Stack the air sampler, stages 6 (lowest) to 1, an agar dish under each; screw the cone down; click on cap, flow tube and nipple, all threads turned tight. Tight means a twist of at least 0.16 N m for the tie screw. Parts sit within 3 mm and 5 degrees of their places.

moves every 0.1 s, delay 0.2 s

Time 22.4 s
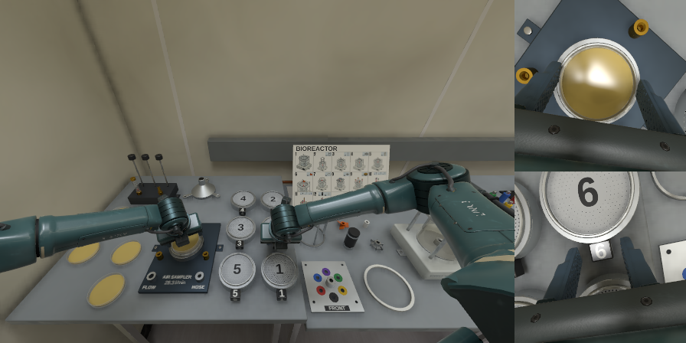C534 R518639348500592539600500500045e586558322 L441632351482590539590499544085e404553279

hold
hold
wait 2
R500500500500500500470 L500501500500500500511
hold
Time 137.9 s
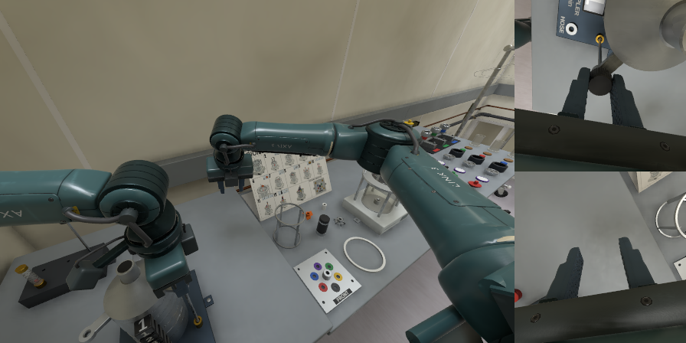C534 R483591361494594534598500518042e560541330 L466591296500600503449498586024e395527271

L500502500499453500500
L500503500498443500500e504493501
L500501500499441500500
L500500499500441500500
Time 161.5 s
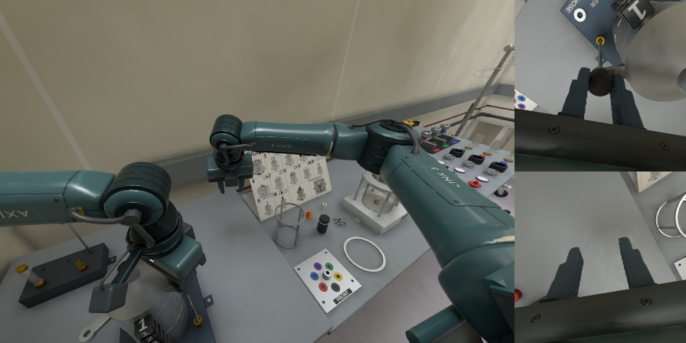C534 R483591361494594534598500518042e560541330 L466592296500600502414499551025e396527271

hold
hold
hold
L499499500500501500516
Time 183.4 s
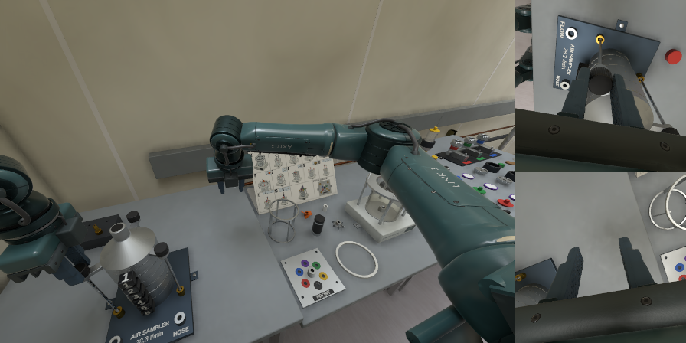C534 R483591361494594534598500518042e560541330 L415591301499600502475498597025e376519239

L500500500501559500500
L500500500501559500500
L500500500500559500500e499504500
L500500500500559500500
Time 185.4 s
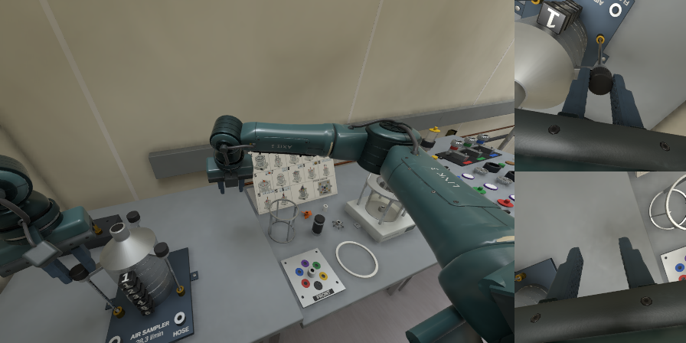C534 R483591360494594534598500518042e560541330 L415591301499600502415500447024e373528238

L500500500500555500500
L500500500500535500500
hold
hold
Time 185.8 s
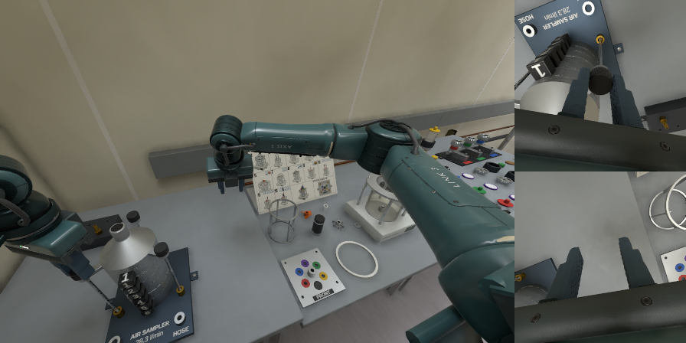C534 R483591360494594534598500518042e560541330 L415591301499600502404499528024e373529238

L500500500500500500500
L500500500500500500510
L500500500500498500508
L500500500500493500500
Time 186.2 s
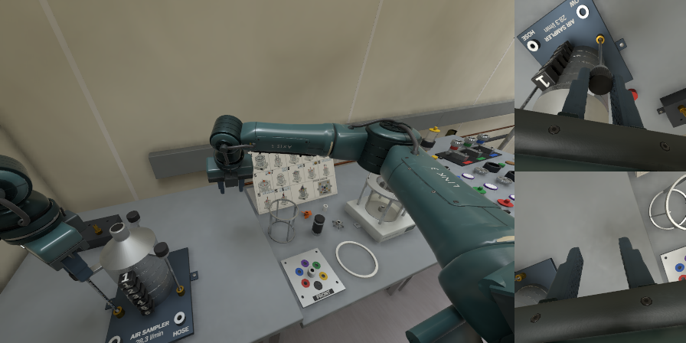C534 R483591361494594534598500518042e560541330 L415591301499600502408499539024e373529238

L500500500500474500500
L500500500500453500500e500496499
L500500500500443500500
L500500500500441500500
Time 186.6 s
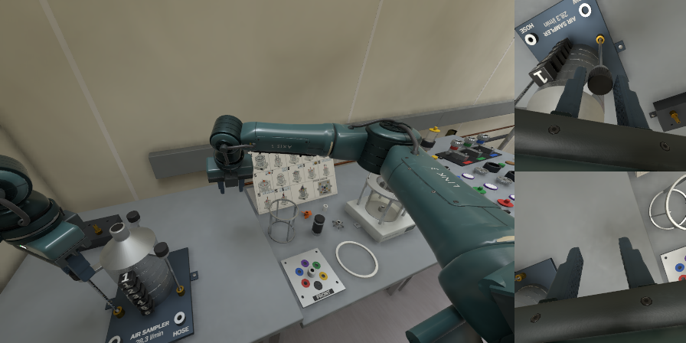C534 R483591361494594534598500518042e560541330 L415591301499600502403499522032e373529238

L500500500500441499500e501497500
L500500500500441499500
L500500500500441500500
L500500500500441500500e501496500
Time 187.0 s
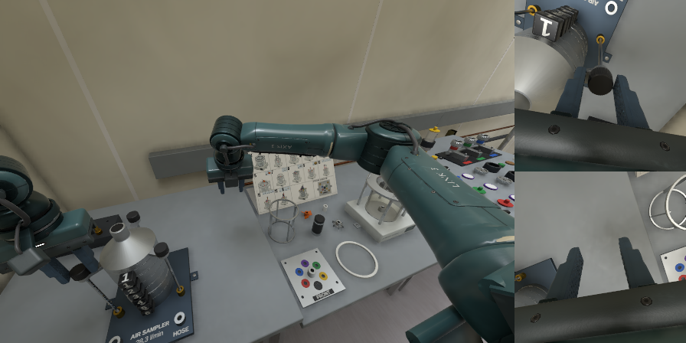C534 R483591360494594534598500518042e560541330 L415591301499600502419500441032e373528238

L500500500500441500500
L500500500500440500500
L500500500500440500500e500496499
L500500500500441499500
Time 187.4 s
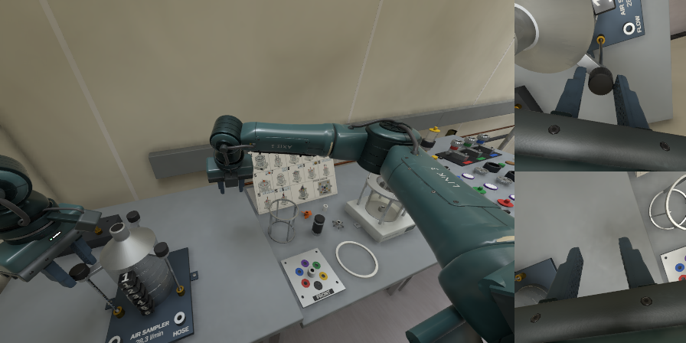C534 R483591360494594534598500518042e560541330 L415591301499600502494502400032e374526238

L500500500500441499500
L500500500500441500500e501495500
L500500500500441500500
L500500500500441500500
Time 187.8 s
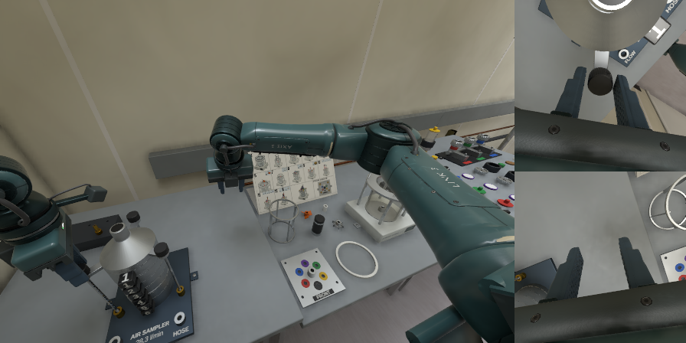C534 R483591361494594534598500518042e560541330 L415591301500600502573502432032e374526238

L500500500500440500500e502495501
L500500500500441500500
L501500500500441499500
L500500499500441499500e502495500
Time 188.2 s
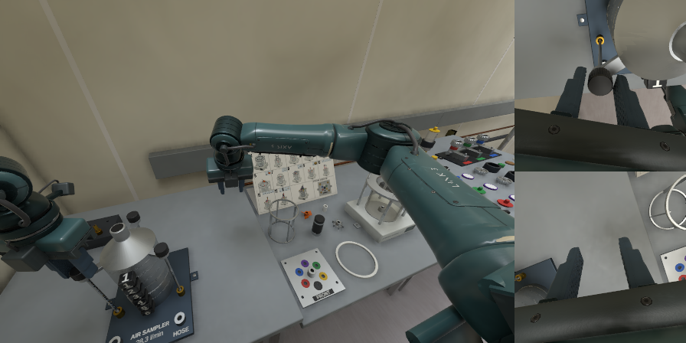C534 R483591361494594534598500518042e560541330 L415591301499600502599501513032e375524238

L500500500499441500500
L500500500499441500500
L500500500500441500500
L500500500500440500500e501494499
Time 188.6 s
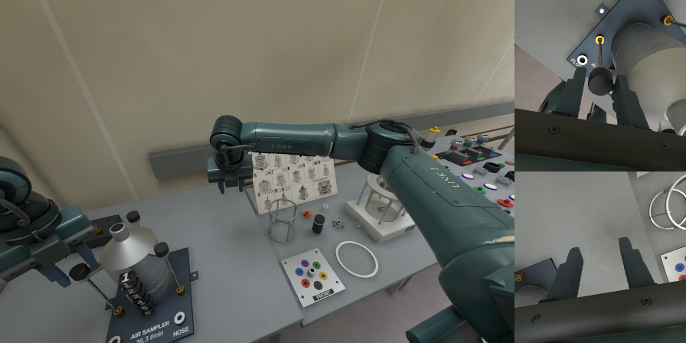C534 R483591361494594534598500518042e560541330 L415591301499600502553499585032e375521239

L500500500500441500500
L500500500500445500487
L500500500500467500500
L500500500500494500500
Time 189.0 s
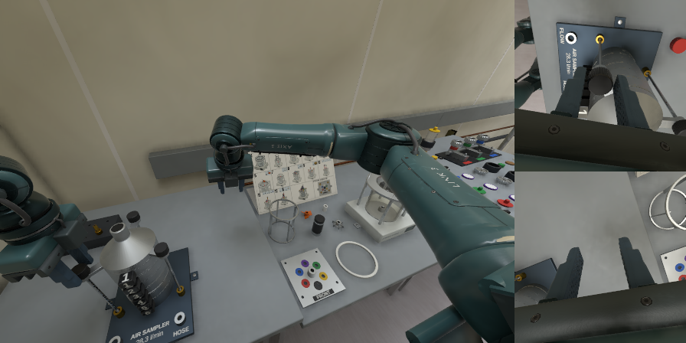C534 R483591361494594534598500518042e560541330 L415591301499600502469498595032e376520239

L500500500500525500500e500500500
L500500500500547500500
L500500500500557500492
L500500500500559500500e499504500
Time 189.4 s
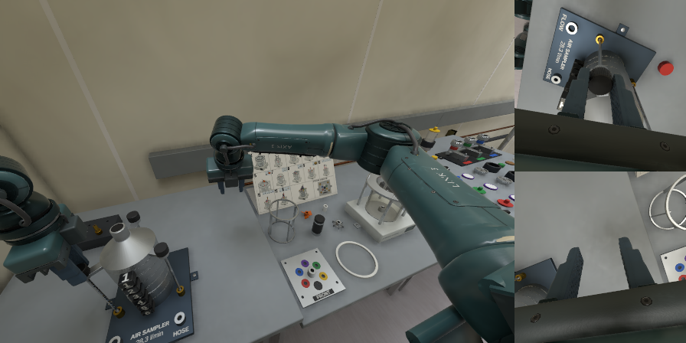C534 R483591361494594534598500518042e560541330 L415591301499600502457498590025e376520239

L500500500500559500500
L500500500500559500500
L500500500500560500500e499504500
L500500500501559500500
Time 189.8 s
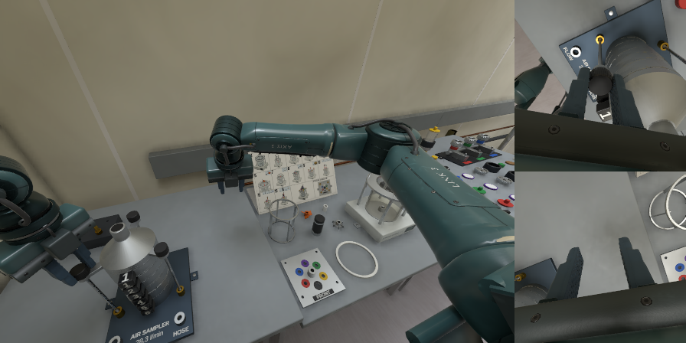C534 R483591360494594534598500518042e560541330 L415591301499600502540499592024e375521239

L500500500501559500500
L500500500501559501500e499503500
L500500501501559500500
L500500501500560500500
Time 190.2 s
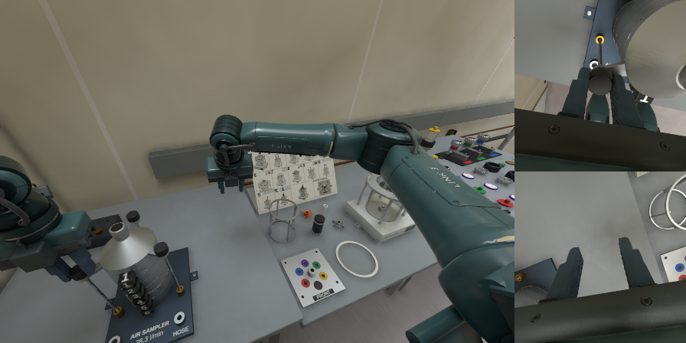C534 R483591360494594534598500518042e560541330 L415591301500600502596500528024e374524238

L500500500500560500500e500503501
L500500500501559500500
L500500500501559500500
L500500500500559500500e500502501
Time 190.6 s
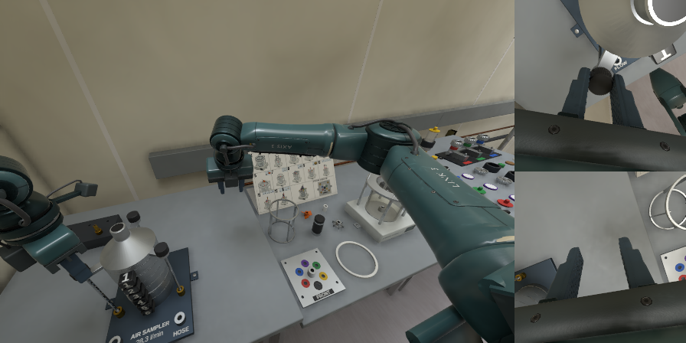C534 R483591361494594534598500518042e560541330 L415592301500600502582501443024e374525238

L500500501501559500500
L500500500501559500500
L500500500501559501500e500501500
L500500500501559501500
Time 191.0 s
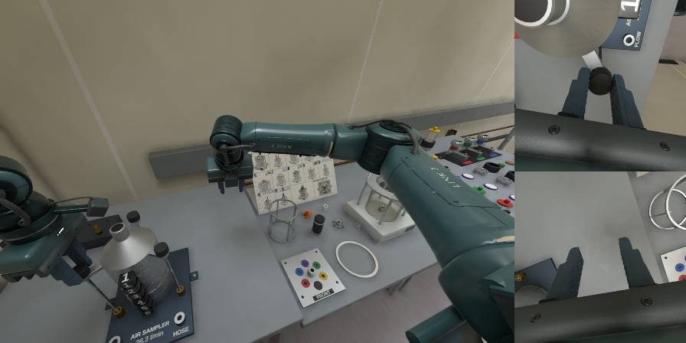C534 R483591361494594534598500518042e560541330 L415592301500600502509502400024e374527238

L500500500501559500500
L500500500500559500500
L500500500500559500500e499501499
L500500500501559500500
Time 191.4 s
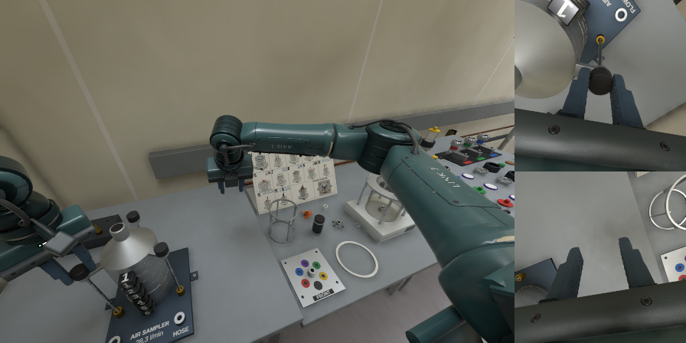C534 R483591360494594534598500518042e560541330 L415592301499600502429501429024e373528238

L500500500501559500500
L500500500500555500500
L500500500500535500500e500499500
L500500500500513500500
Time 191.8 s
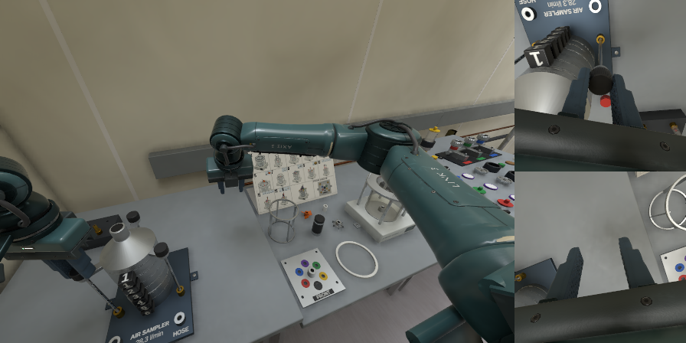C534 R483591361494594534598500518042e560541330 L415592301499600502400499509024e373529238

hold
hold
L500500500500498500510
L500500500500493500508
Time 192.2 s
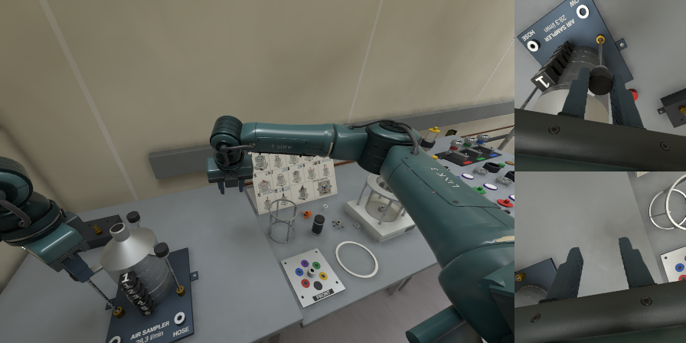C534 R483591361494594534598500518042e560541330 L415592301500600502408499539024e373529238

L500500500500473500500
L500500500500453500500
L500500500500443500500e501496500
L500500500500441500500
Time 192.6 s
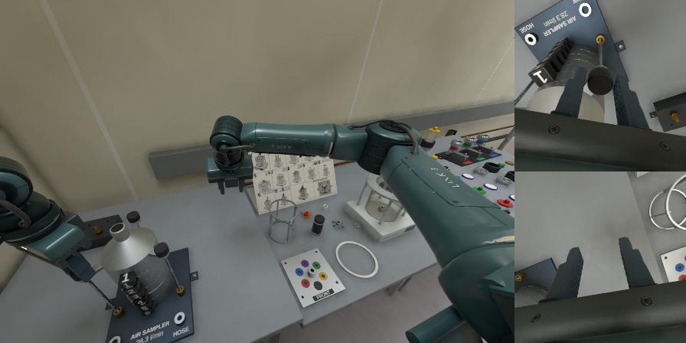C534 R483591360494594534598500518042e560541330 L415592301499600502402499522032e373529238

L500500500500441499500
L500500500500441499500
L500500500500441500500e501495500
L500500500500441500500
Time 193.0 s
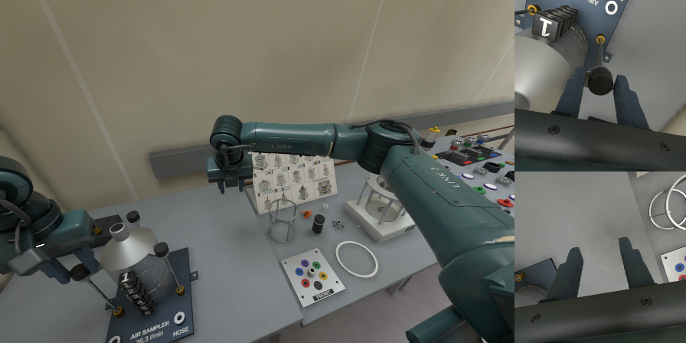C534 R483591360494594534598500518042e560541330 L415592301499600502419501441032e373528238

L501499500500441500500
L500500500500440499500e501496500
L500500500500441499500
L500500500500441500500
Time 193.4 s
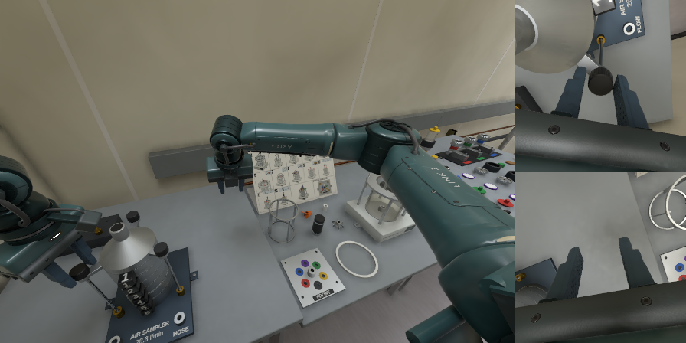C534 R483591361494594534598500518042e560541330 L415591301499600502494502400032e374527238

L500500500500441500500
L500500500500441500500e501495500
L500500500500441499500
L500500500500440500500
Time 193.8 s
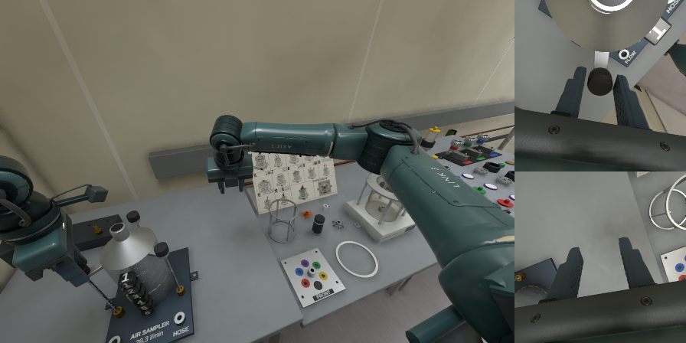C534 R483591361494594534598500518042e560541330 L415591301499600502573502432032e374526238

L500500500500441500500e502495501
L500500500500441500500
L500500500500441499500
L500500500500441499500e501495499
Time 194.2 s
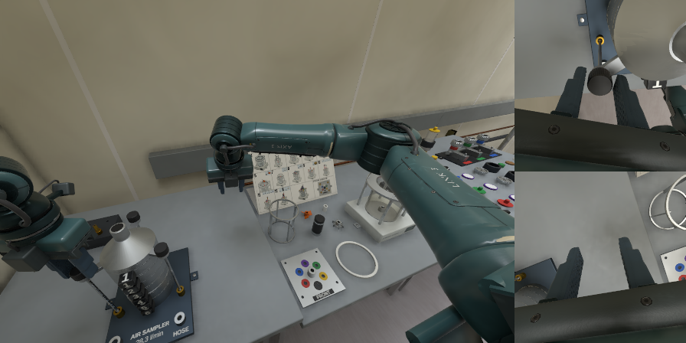C534 R483591360494594534598500518042e560541330 L415592301499600502599501513032e375524239

L500500500499441500500
L500500500499441500500
L500500500500441500500e501496500
L500500499500441500500
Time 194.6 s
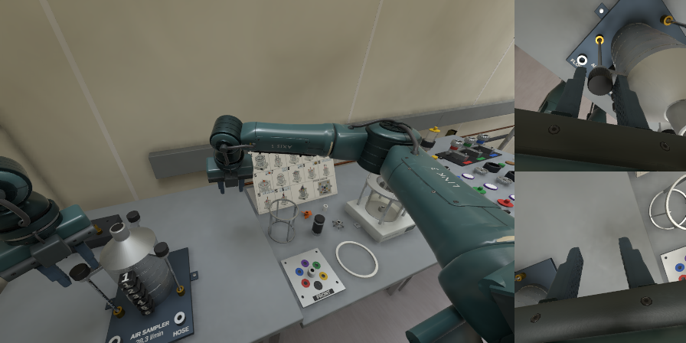C534 R483591361494594534598500518042e560541330 L415591301499600502553499585032e375522239

L500500500500441500500e502493500
L500500500500445500487
L500500500500467500500
L500500500500495500500
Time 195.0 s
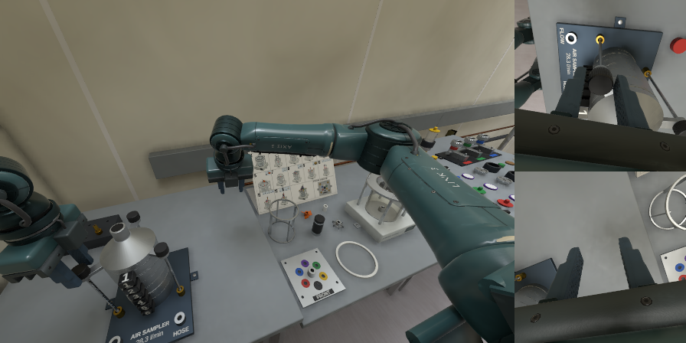C534 R483591361494594534598500518042e560541330 L415592301499600502469498595032e376520239

L500500500500525500500
L500500500500547500500e499503500
L500500500500557500492
L500500500500559500500
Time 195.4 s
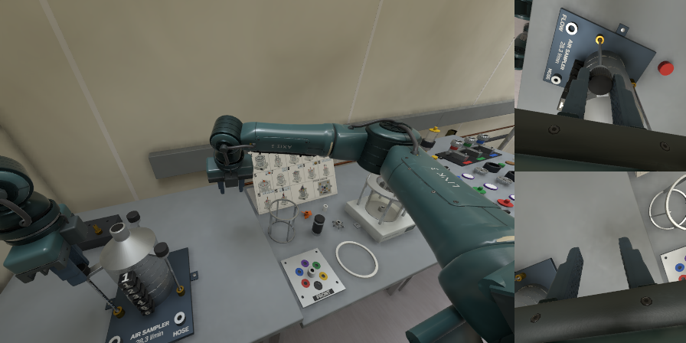C534 R483591361494594534598500518042e560541330 L415591301499600502457498590025e376520239

L500500500500560500500e499504500
L500500500500559500500
L500500500500559500500
L500500500500559500500e499504500
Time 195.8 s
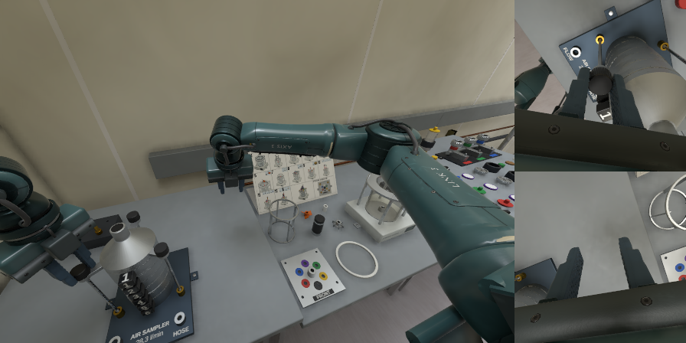C534 R483591361494594534598500518042e560541330 L415592301499600502540499592025e375522239

L500500500501559500500
L500500500501559500500
L500500500500560500500e499502500
L500500500501560500500
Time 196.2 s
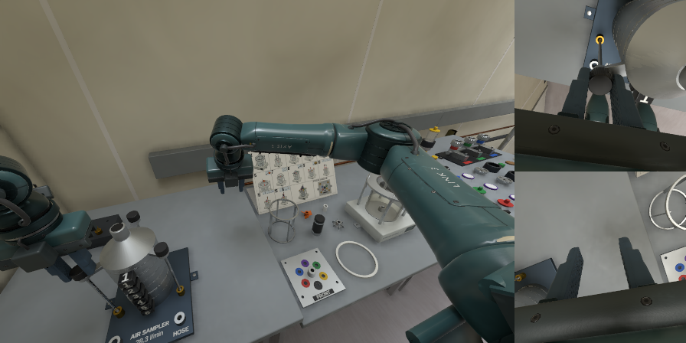C534 R483591360494594534598500518042e560541330 L415591301500600502596500528025e374523238

L500500500501559500500
L500500500500559501500e499503500
L500500500501559501500
L500500500501560500500
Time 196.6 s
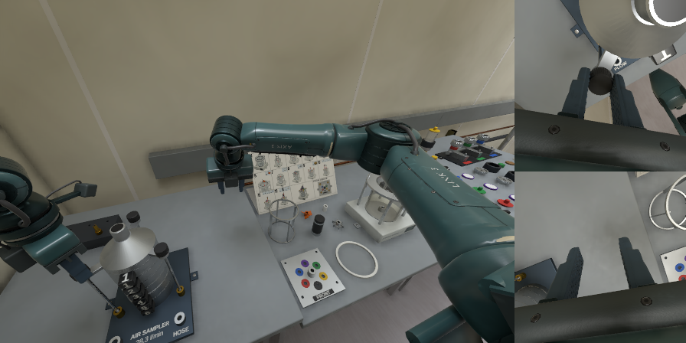C534 R483591361494594534598500518042e560541330 L415592301500600502583501444025e374526238

L500500500501559500500e500502500
L500500500501559500500
L500500500501559500500
L500500500501559500500e500502500
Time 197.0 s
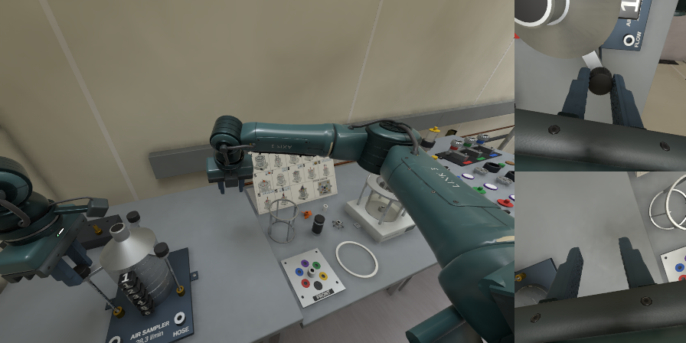C534 R483591360494594534598500518042e560541330 L415592301500600502509502400025e374527238

L500500500501559500500
L500500500501559500500
L500500500501559500500
L500500500501559500500e500501500
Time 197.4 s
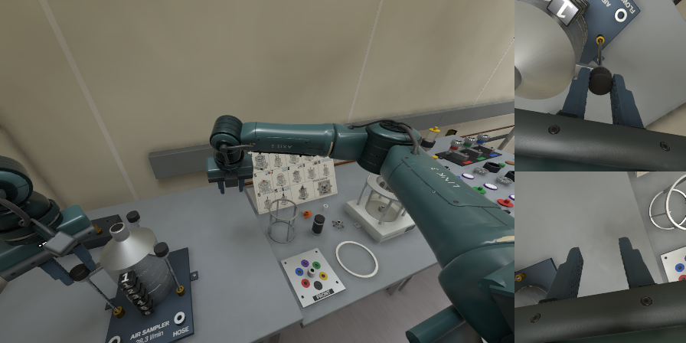C534 R483591360494594534598500518042e560541330 L415592301499600501429501429025e373528238

L500500500501559500500
L500500500501555500500
L500500500501536500500
hold
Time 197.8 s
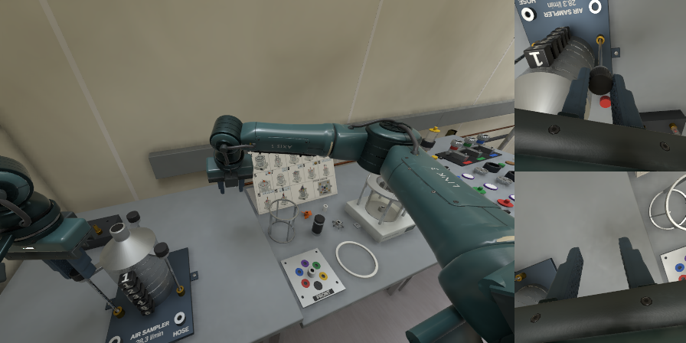C534 R483591361494594534598500518042e560541330 L415592301499600501400499508025e373529238

hold
hold
L500500500500498500510
L500500500500493500507
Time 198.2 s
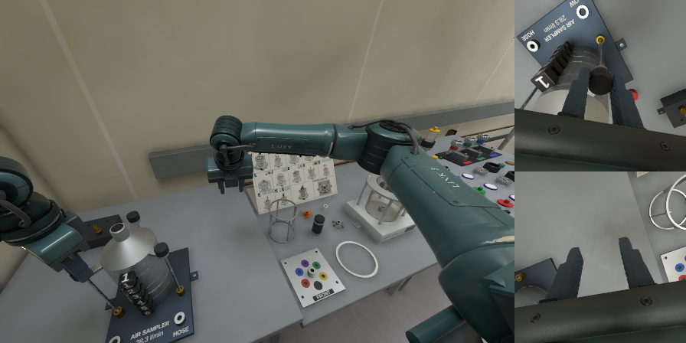C534 R483591360494594534598500518042e560541330 L415592301499600502408499539025e373530238

L500500500501474500500e501497500
L500500500501453500500
L500500500500444500500
L500500500500442499500e501496500
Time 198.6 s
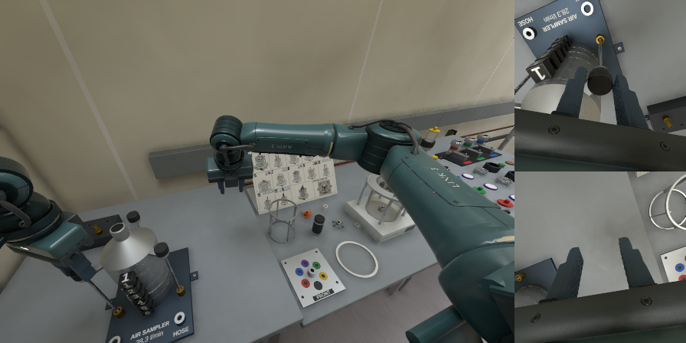C534 R483591360494594534598500518042e560541330 L415592301499600502401499513032e373530238

L500500500500442499500
L500500500500442500500
L500500500500441500500e502496502
L500500500500441499500
